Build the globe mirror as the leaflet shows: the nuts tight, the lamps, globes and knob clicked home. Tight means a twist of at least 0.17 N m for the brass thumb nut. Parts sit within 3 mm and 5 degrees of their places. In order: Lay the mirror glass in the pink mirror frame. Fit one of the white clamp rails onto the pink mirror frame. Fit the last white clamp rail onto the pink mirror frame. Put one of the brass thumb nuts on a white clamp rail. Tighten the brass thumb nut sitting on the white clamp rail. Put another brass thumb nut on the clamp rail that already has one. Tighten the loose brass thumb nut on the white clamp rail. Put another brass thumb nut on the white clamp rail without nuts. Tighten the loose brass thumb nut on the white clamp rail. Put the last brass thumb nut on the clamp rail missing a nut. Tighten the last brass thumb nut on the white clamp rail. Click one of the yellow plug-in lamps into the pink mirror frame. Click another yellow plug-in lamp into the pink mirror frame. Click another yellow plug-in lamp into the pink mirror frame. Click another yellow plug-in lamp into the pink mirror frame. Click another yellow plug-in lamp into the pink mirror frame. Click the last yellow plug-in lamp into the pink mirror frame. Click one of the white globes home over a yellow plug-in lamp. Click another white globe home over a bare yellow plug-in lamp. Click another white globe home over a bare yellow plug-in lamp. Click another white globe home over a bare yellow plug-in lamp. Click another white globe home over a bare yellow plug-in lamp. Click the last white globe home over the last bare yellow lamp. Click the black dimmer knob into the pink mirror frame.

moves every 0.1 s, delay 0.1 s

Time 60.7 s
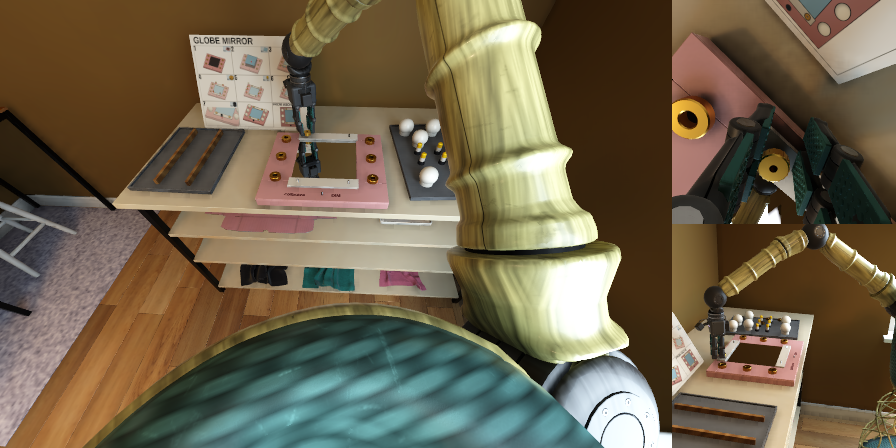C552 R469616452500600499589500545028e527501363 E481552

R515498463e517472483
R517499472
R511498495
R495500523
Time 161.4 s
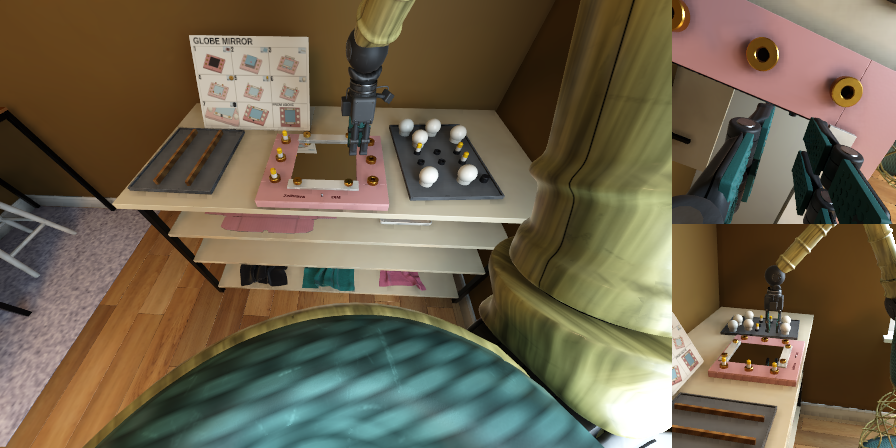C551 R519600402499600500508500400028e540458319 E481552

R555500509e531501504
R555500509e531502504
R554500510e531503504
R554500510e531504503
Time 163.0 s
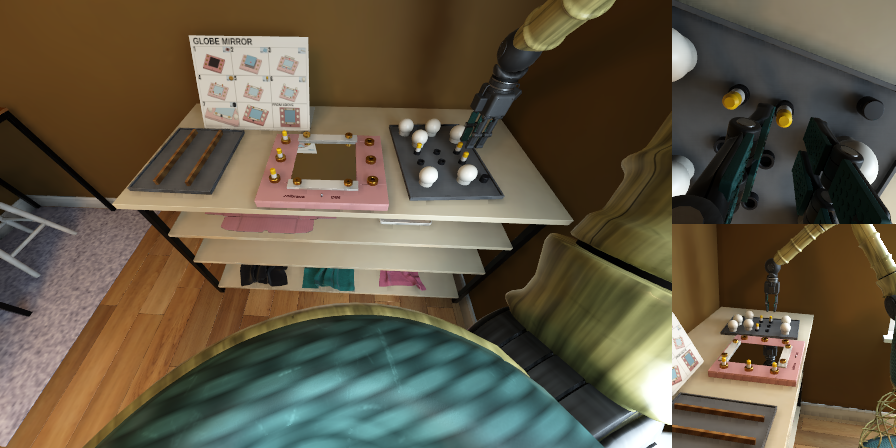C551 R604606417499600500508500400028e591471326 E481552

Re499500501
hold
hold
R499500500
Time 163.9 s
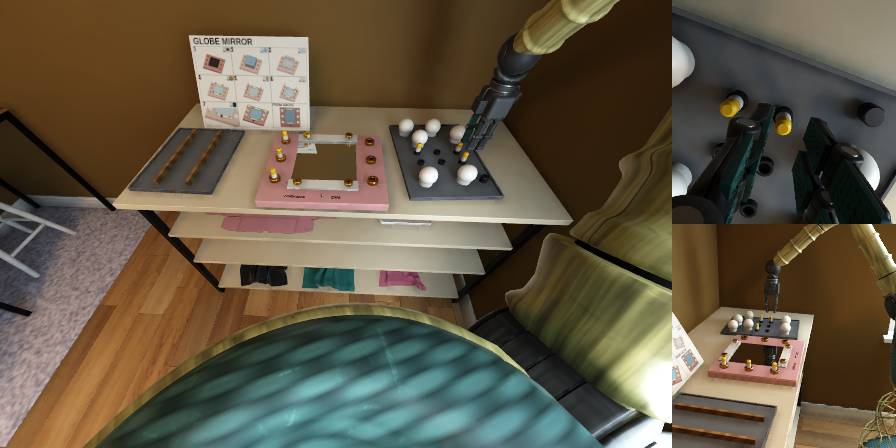C551 R604606417500600500508500400028e591471326 E481552

hold
R500513500
R500525500
R500530500e504513515
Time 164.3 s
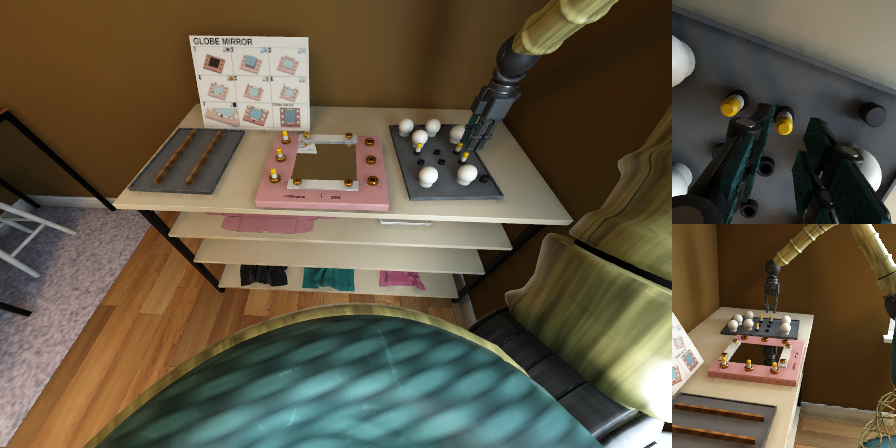C551 R604608417500600500508500400028e591472328 E481552

R500526500e504512513
R500516499e502508508
R499506500e501503503
R499501499e501501501
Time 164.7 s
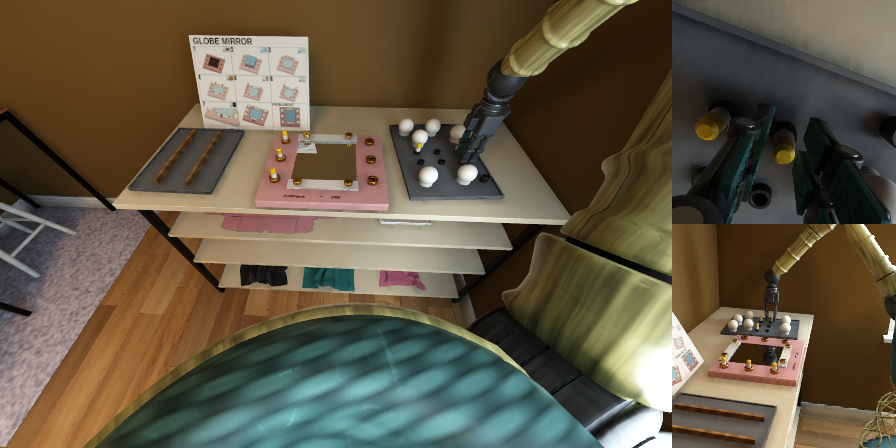C551 R604619417500600500508500400028e592476333 E481552

hold
hold
R500499500500500500472
hold
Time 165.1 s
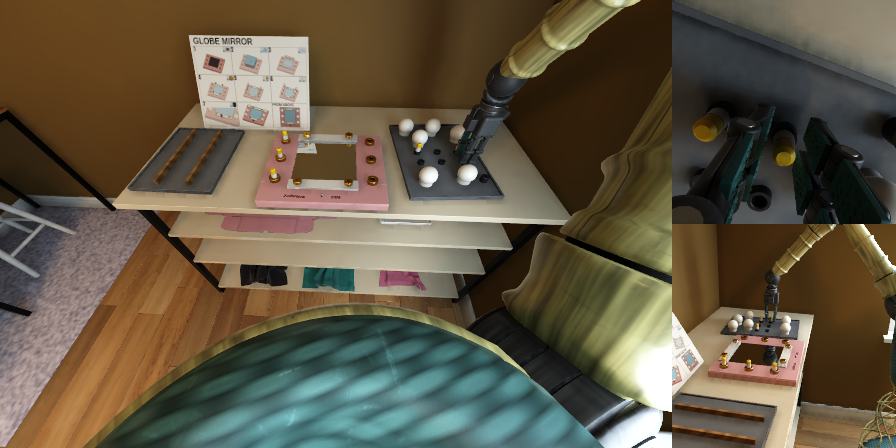C551 R604619417500600500508500400028e593476333 E481552

hold
hold
R499498500
R499487499
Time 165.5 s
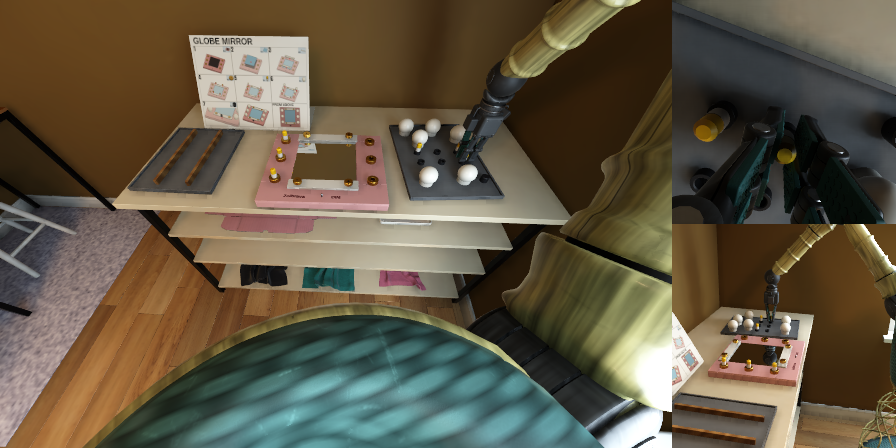C551 R604619417500600500508500400012e593476333 E481552

R499473500
R497459500e495483480
R491453502e491482479
R475464507e482486490
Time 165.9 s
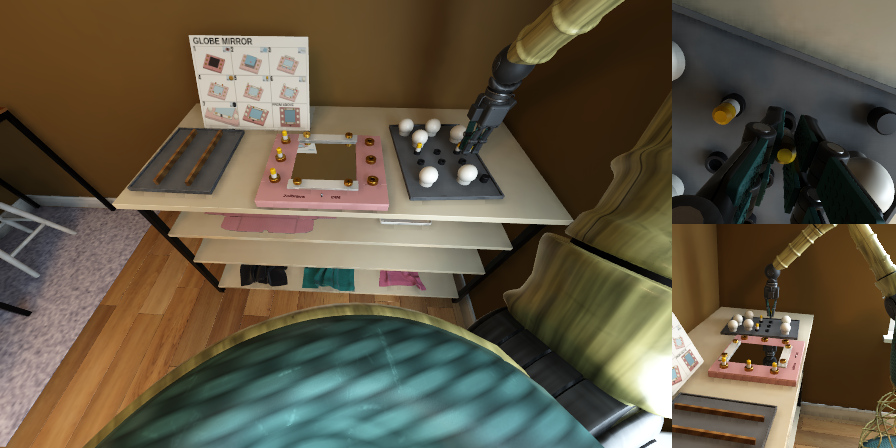C551 R603609417500600500508500400012e591472328 E481552

R458481513e474492503
R449494516e470497511
R447498516e470500513
R448499515e470501514
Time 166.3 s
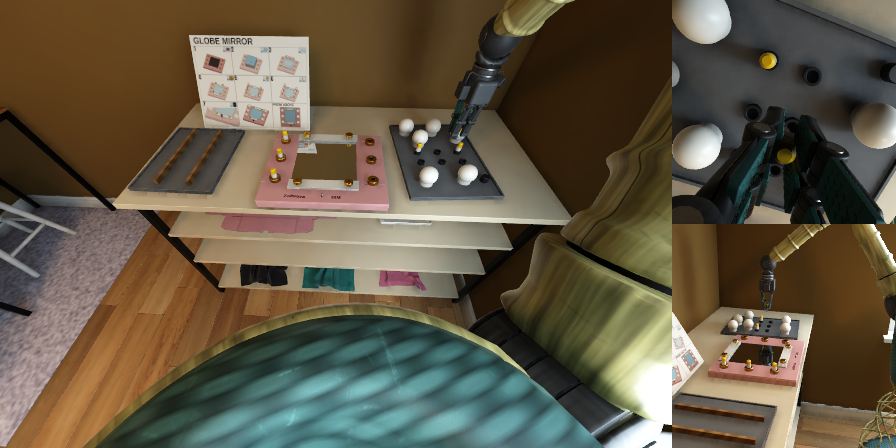C551 R588599422500600500508500400012e581468327 E481552

R448499515e471502513
R447500516e471503513
R447500516e470504513
R447499516e469504512
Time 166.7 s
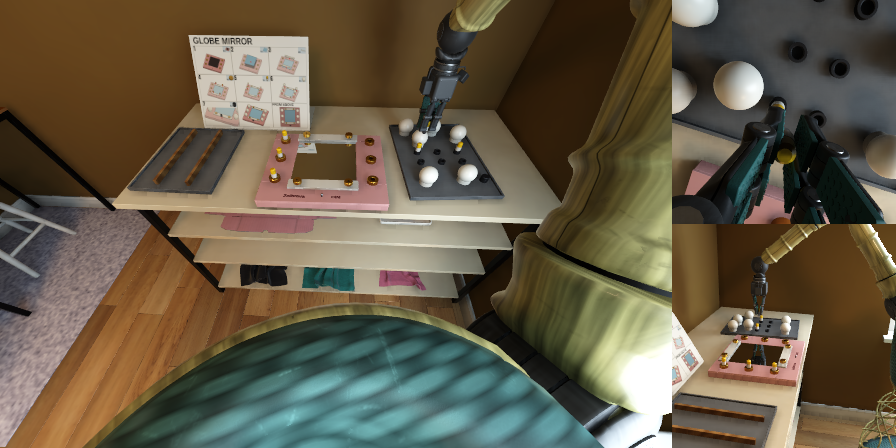C551 R562599430500600500508500400012e563469335 E481552

R448500515e470506512
R451508514e472509515
R457517513e474513517
R470523509e482514517
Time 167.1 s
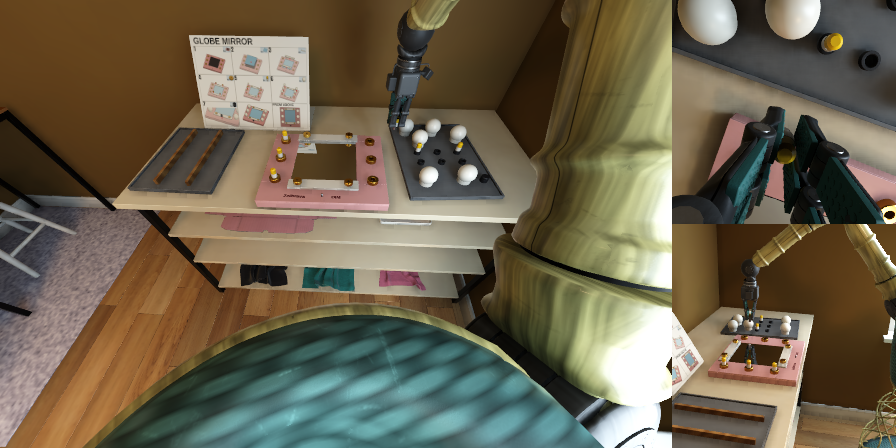C551 R543600436500600500508500400012e553471339 E481552

R482523505e490512514
R493514502
hold
R500499500
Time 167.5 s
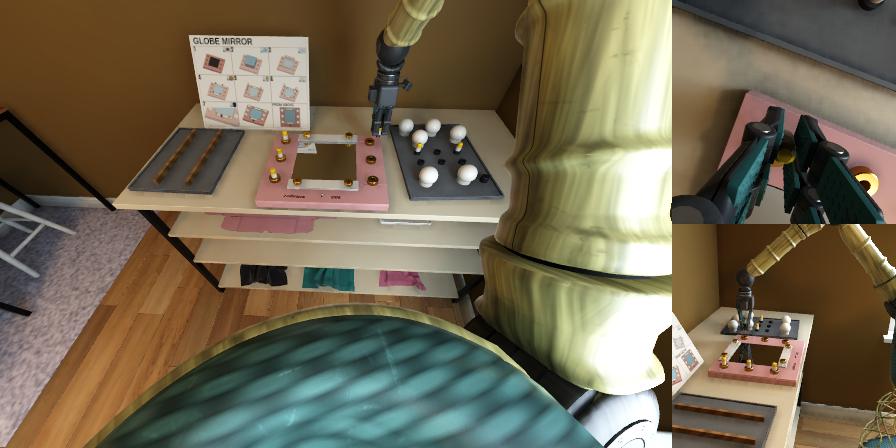C551 R534609438500600500508500400012e547476345 E481552

hold
hold
hold
R501499499
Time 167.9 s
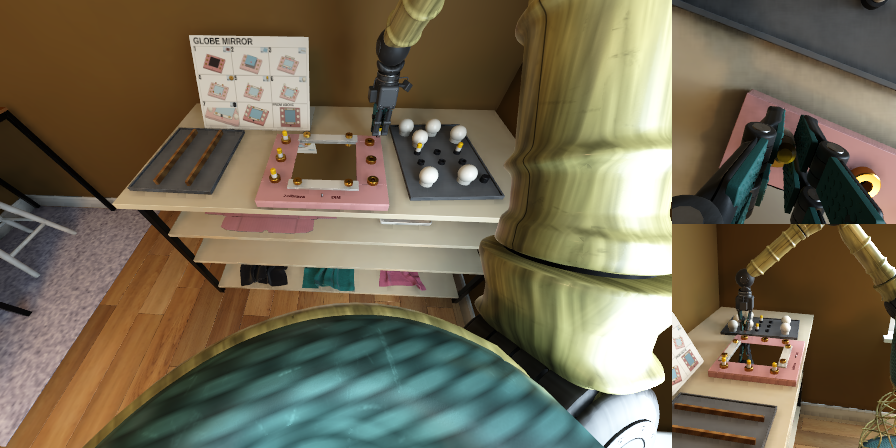C551 R534609438500600500508500400012e547476345 E481552

hold
R501500500
hold
hold
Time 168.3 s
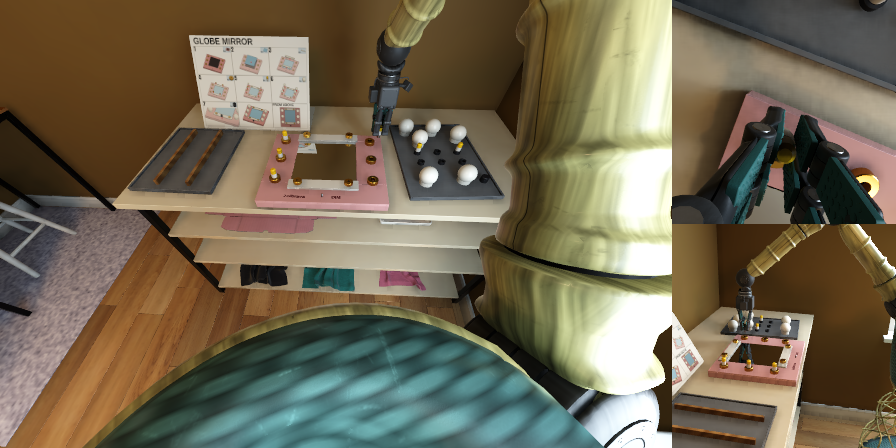C551 R534609438500600500508500400012e548476345 E481552

hold
R488500498
R478502497
R479502497
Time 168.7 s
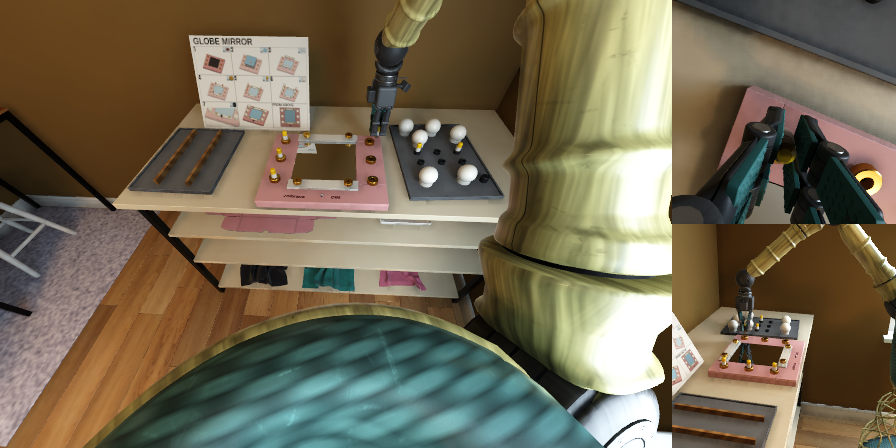C551 R530610438500600500508500400012e544476345 E481552

R488501498
R496503499
R499505500
R499507500
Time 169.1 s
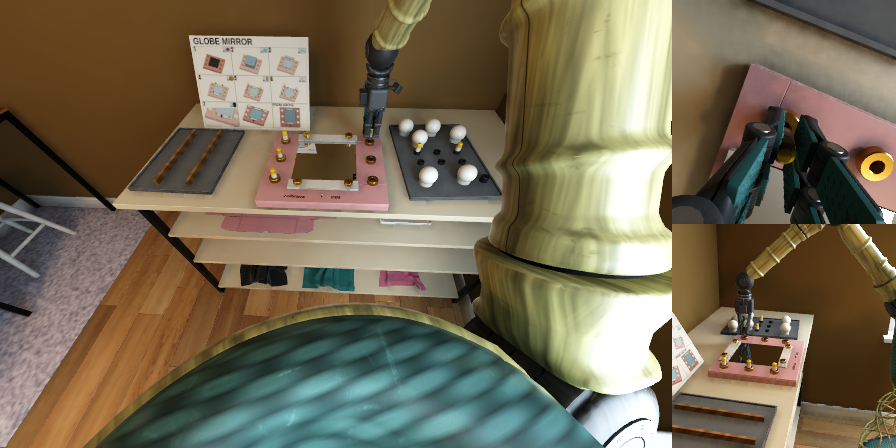C551 R527611438500600500508500400012e542477345 E481552

R500508500
R500509500
R500513500
R500517500
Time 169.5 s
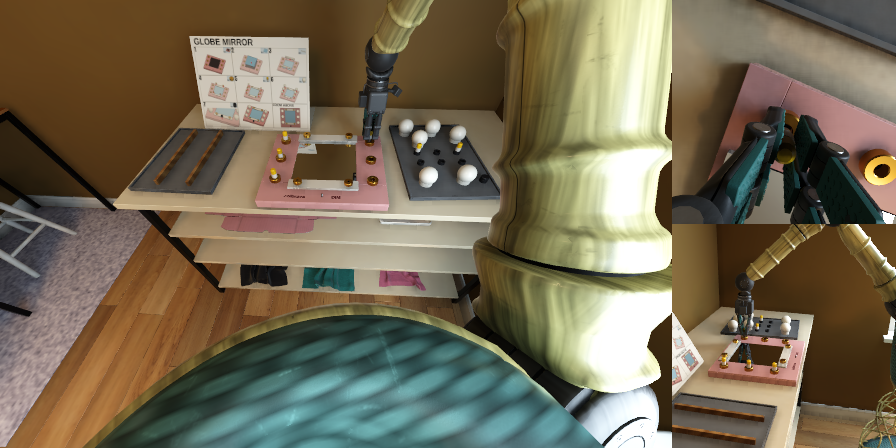C551 R527612438499600501508501400012e542478347 E481552

R500521500
R500522500
hold
hold
R500510500e500503502
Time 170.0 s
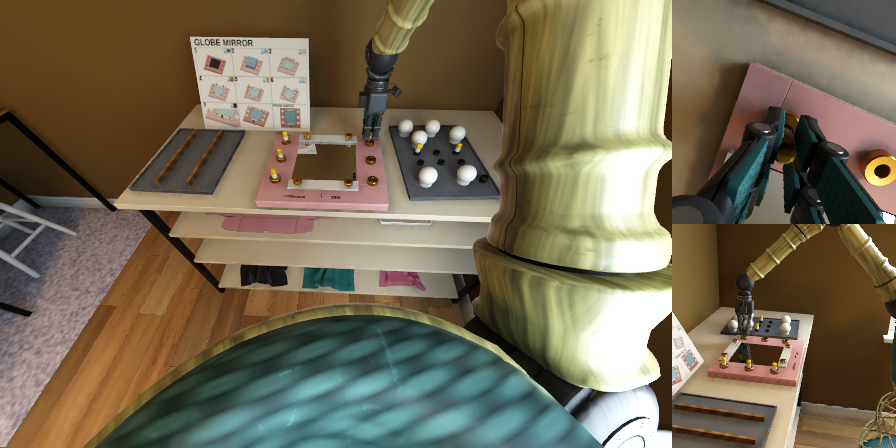C551 R527612439499600501508501400012e542478348 E481552

R500499500e501498497
R501496500e500497497
R501495500e500497499
R501497500e500499500
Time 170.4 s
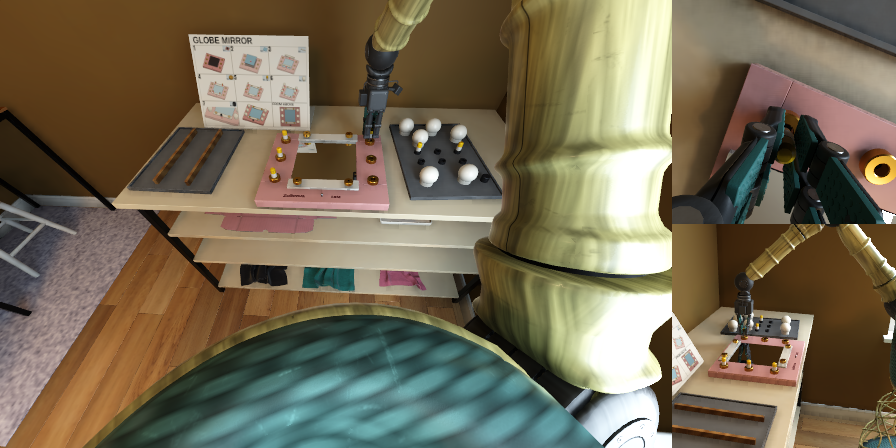C551 R527611438500600500508500400012e543477345 E481552

R501502500e500501501
R500506500e500503503
R499507500e500503504
R499509500e499504505
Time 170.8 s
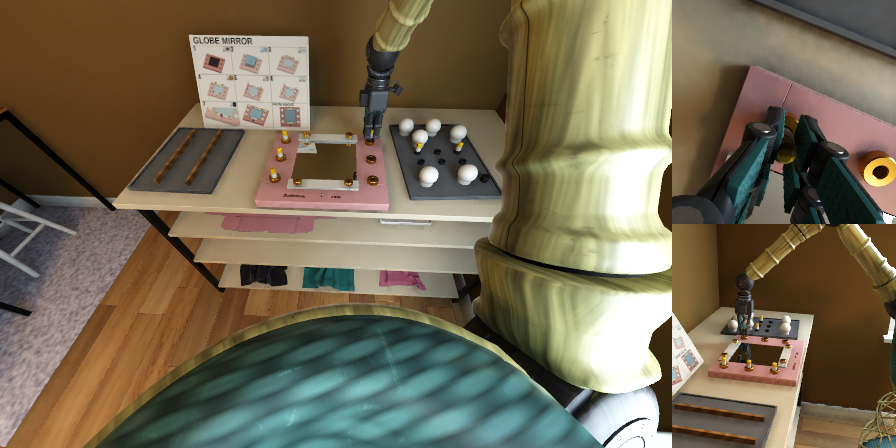C551 R527612438500600500508500400012e543477346 E481552

R500511500e499505505
R500511500e499505505
R500511500e499505505
Re501505505
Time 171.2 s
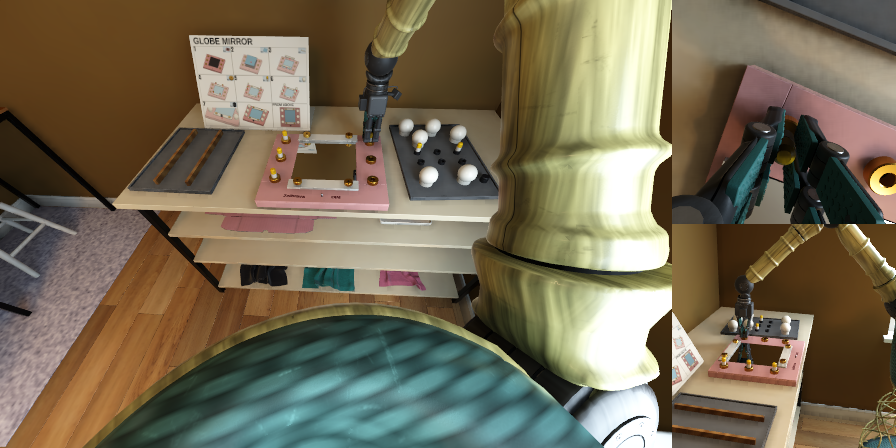C551 R527615438500600500508500400012e542479348 E481552

R501511500
hold
hold
R500504500
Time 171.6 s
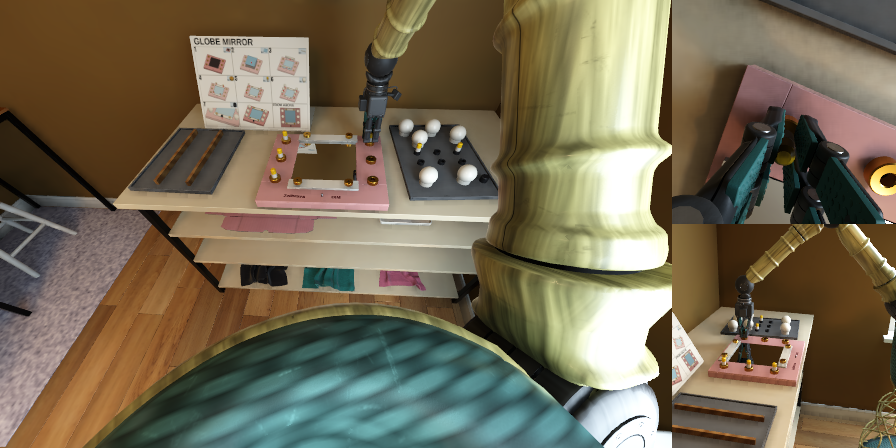C551 R527615438500600501508501400012e543479348 E481552

R500498500
R500497500
hold
hold
R500497500500500500516
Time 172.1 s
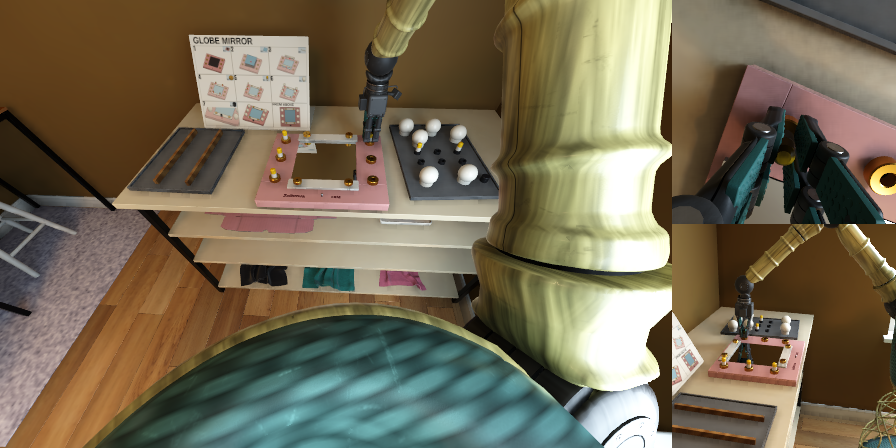C551 R527615438500600500508500400012e542479347 E481552

hold
hold
hold
R500494500
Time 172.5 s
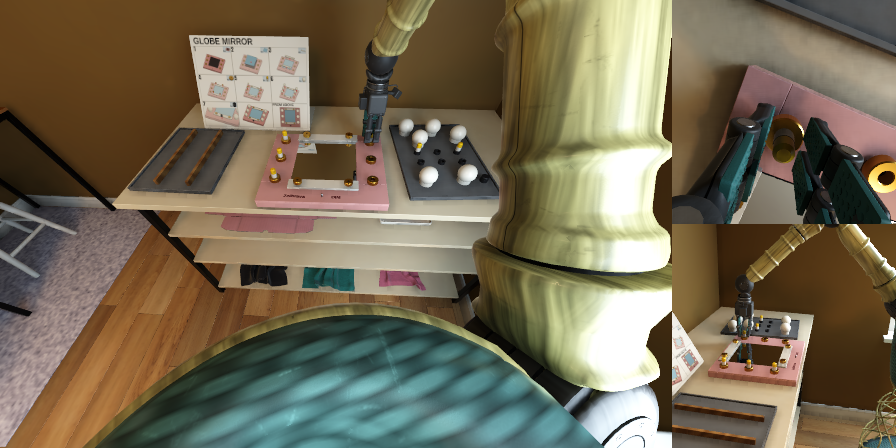C551 R527614438500600500508500400028e542478347 E481552

R500482499
R506470498
R517465497e515485484
R531473497e523488486
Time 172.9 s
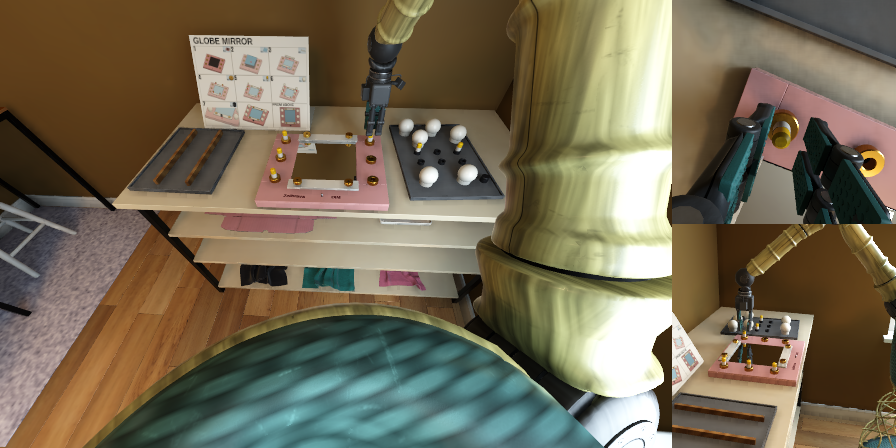C551 R531603437500600501508501400028e546473342 E481552

R543488496e528493492
R550498496e531497495
R552500496e532499496
R553501495e531500495
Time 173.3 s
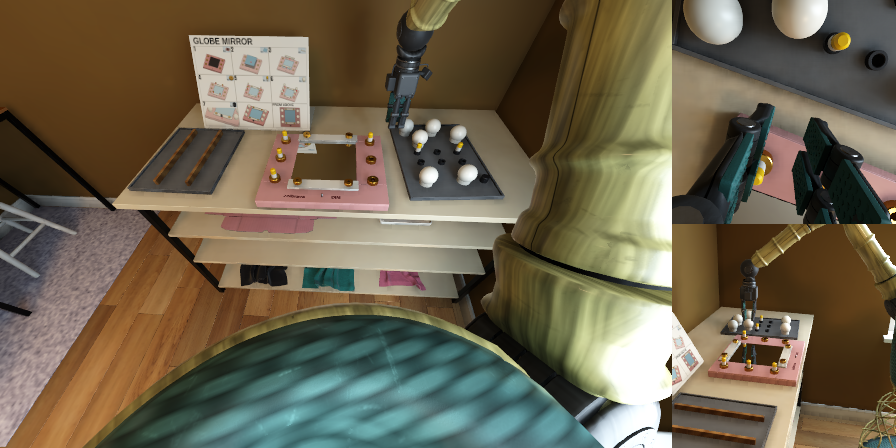C551 R548600436499600500508500400028e555471339 E481552

R552500494e531500495
R551500495e530501495
R552500495e530502495
R552500495e529503495
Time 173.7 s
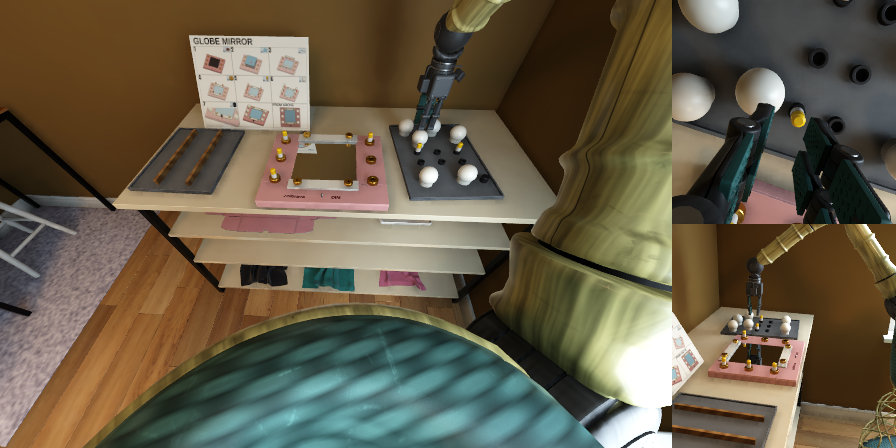C551 R574600434499600500508500400028e573472336 E481552

R552500495e529504494
R550503495e528506496
R549507495e527508498
R540511496e523509500
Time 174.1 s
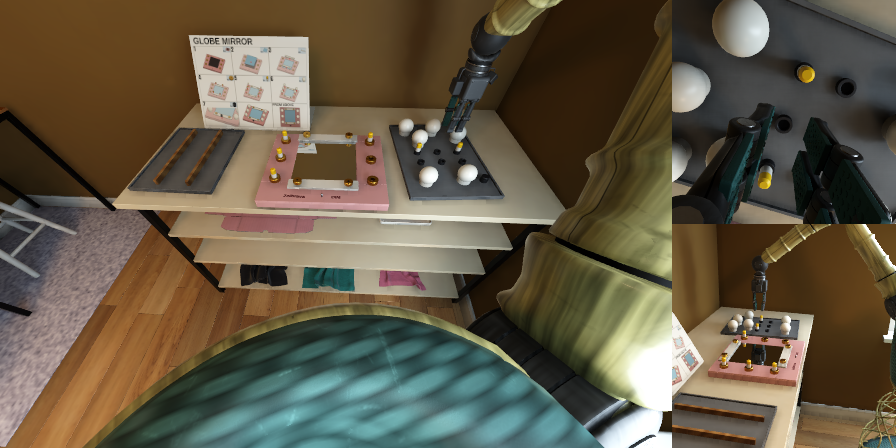C551 R596602432499600500508500400028e586474334 E481552

R527514497e516509503
R515512499e507507504
Re502503503
hold
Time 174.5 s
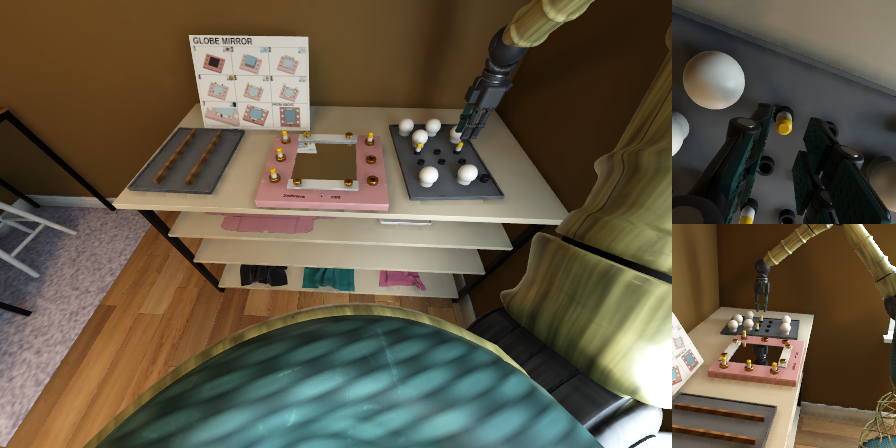C551 R604606431499600500508500400028e591477335 E481552

hold
hold
hold
hold
hold
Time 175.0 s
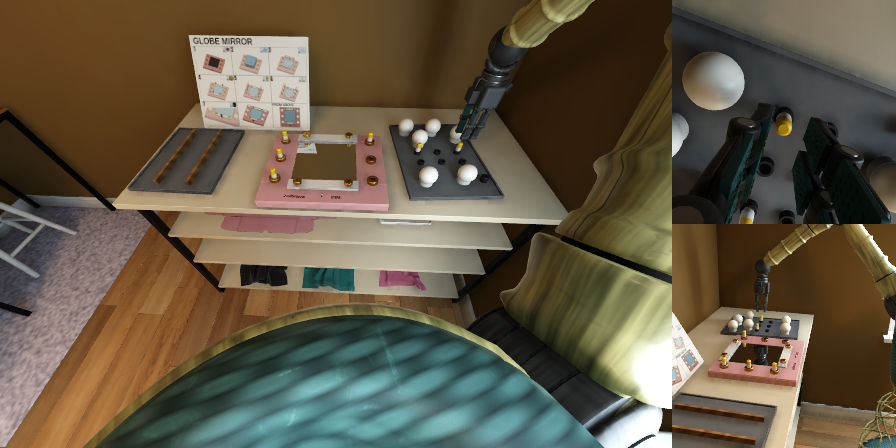C551 R604606431500600500508500400028e590477335 E481552

hold
R498512500
R498525500
R499530500
R500526499
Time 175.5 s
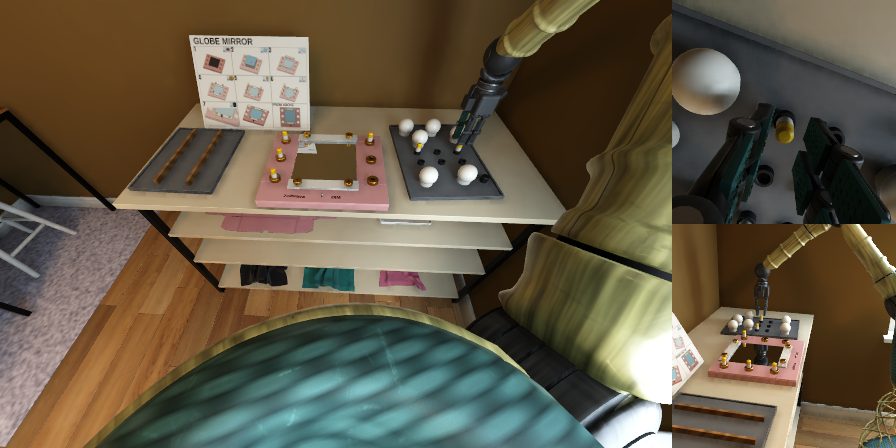C551 R603613431500600500508500400028e590479337 E481552

R500515499
R500506499
R500501500
Re503501500
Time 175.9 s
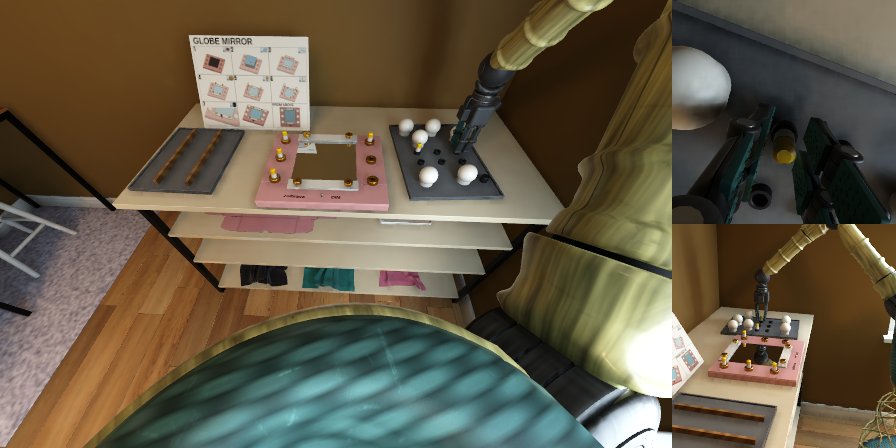C551 R603619431500600500508500400028e591482341 E481552

R499499500500500500472
hold
hold
hold
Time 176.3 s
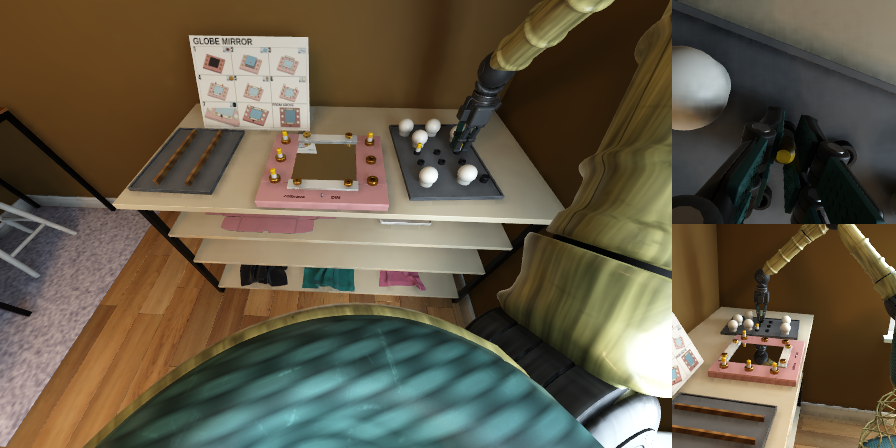C551 R603619431500600500508500400012e591483341 E481552

R500498499
R500487499
R499473499
R497459499e495483482
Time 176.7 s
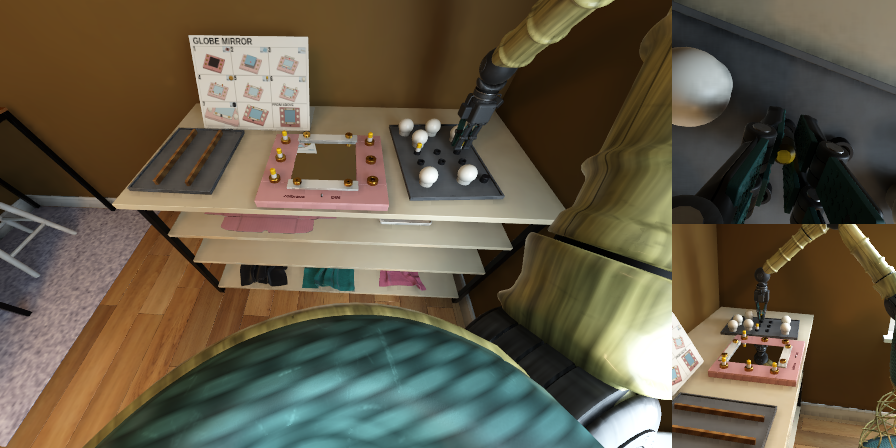C551 R603616431500600500508500400011e591482340 E481552

R491454497e493480480
R475464494e484480483
R458480490e475482489
R448493488e470485493
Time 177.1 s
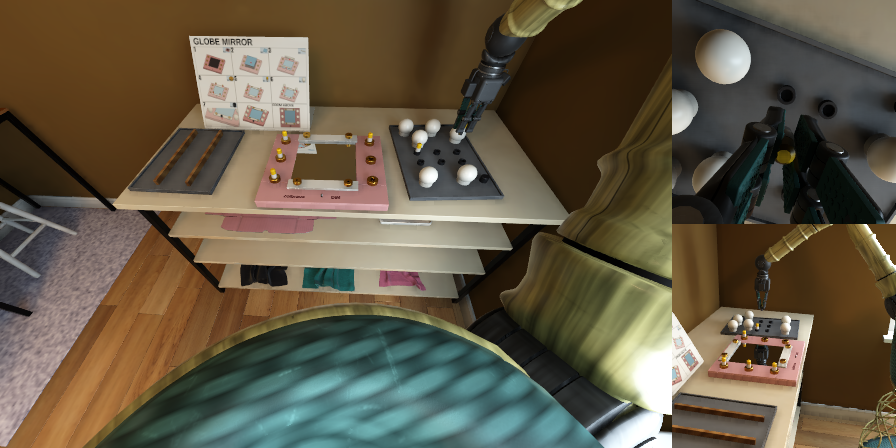C551 R596600429500600501508501400011e587473332 E481552

R446498487e470487495
R447500486e471489495
R447499487e472490495
R446499487e471491495
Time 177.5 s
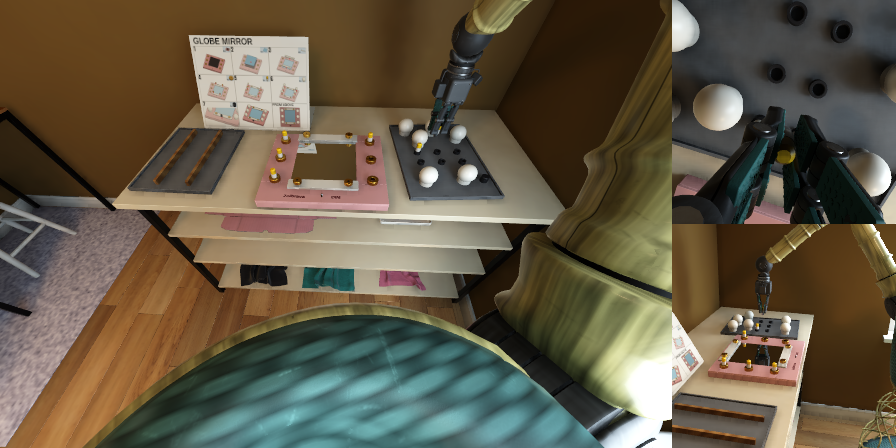C551 R570599423500600500508500400011e570466329 E481552

R446499487e470492495
R447500486e470493495
R448501487e471494496
R451508488e472498500
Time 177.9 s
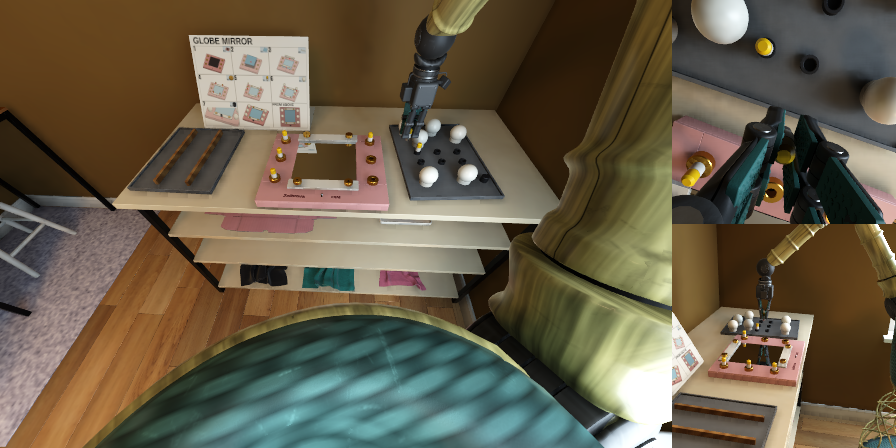C551 R548599417500600500508500400011e556463326 E481552

R456517489e474502505
R469523492e482506510
R482523496e489508512
R492514499e497506508
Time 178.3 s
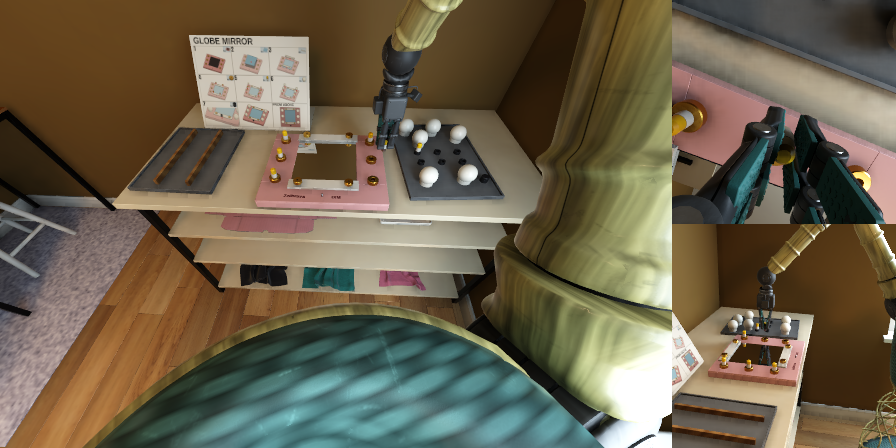C551 R534608414500600500508500400011e547464330 E481552

R498505499
hold
hold
hold
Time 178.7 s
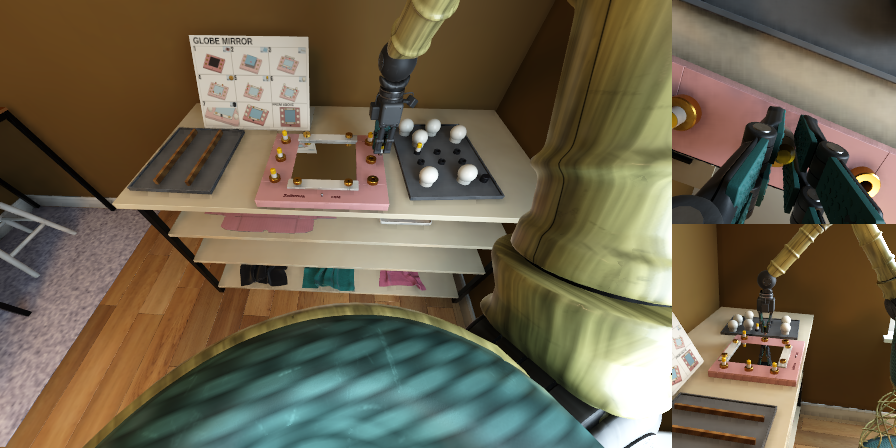C551 R533609413500600500508500400011e547465331 E481552

hold
hold
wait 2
R490501499
R481503498
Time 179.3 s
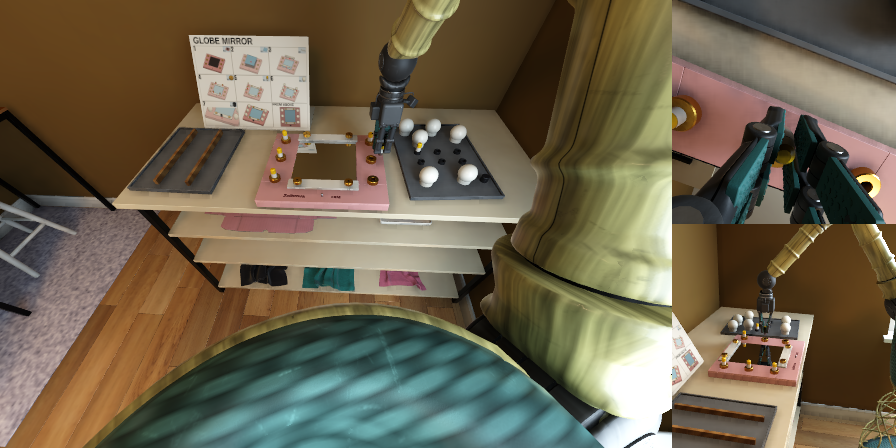C551 R533609413500600500508500400011e547465331 E481552

R482503498
R489501498
R496502499
R499505499
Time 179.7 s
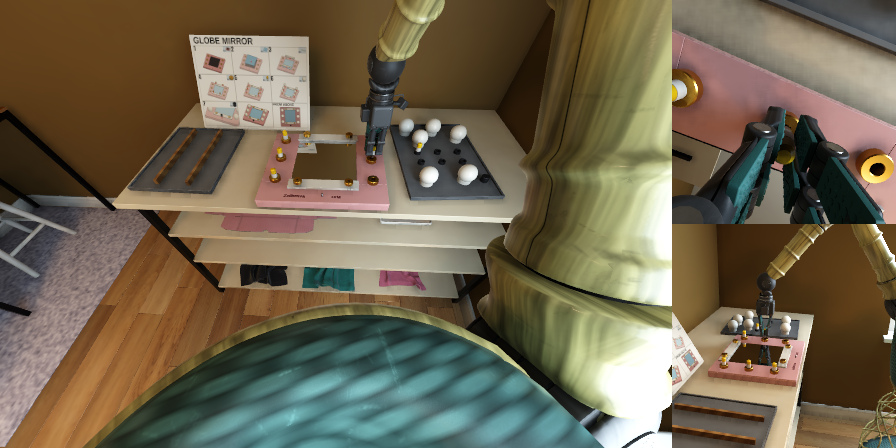C551 R526610413500600500508500400011e542465331 E481552

R500507500
R500508500
R500509500
R500511500
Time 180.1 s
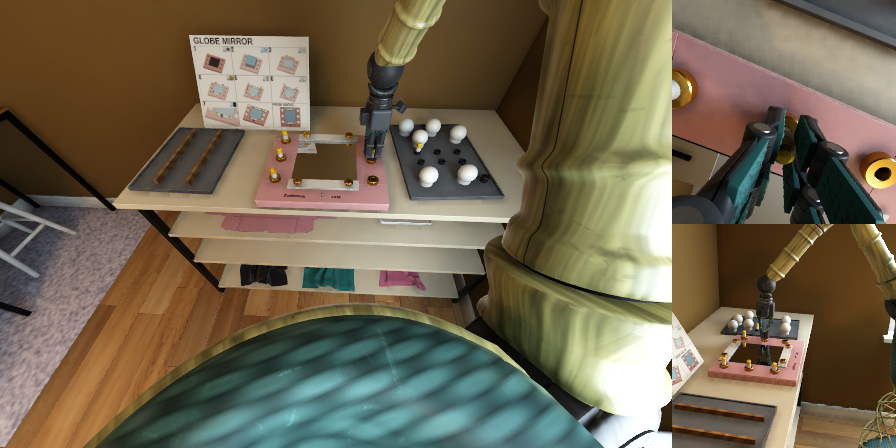C551 R526614413500600500508500400011e542467333 E481552

R500511500
R501512500
R501513500
hold
